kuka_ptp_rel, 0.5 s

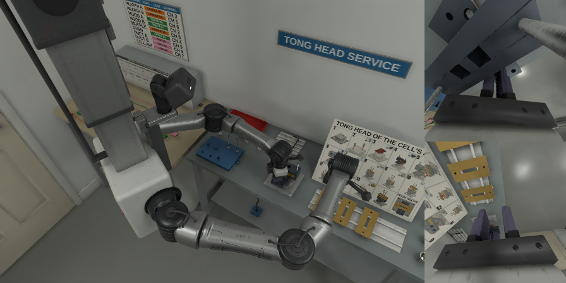R joints 87 50 -79 78 -94 99 92, 604 -373 206, 0 0 -100, -90 -44 0, 28. L joints 81 -7 -91 64 -98 86 -132, 540 -136 79, 0 0 -100, -38 -93 0, 9. Torso joints 329. Base. Camera -13 -735 1215, 27 62 -74, 87 -48 -8

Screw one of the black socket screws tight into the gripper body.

R: PTP_REL {A1 -0.01, A2 -0.06, A3 0.00, A4 -0.01, A5 0.01, A6 -0.03, A7 0.05}
L: PTP_REL {A1 0.00, A2 0.08, A3 0.01, A4 0.04, A5 0.00, A6 0.02, A7 -0.39}
L: GRIP(23.7)
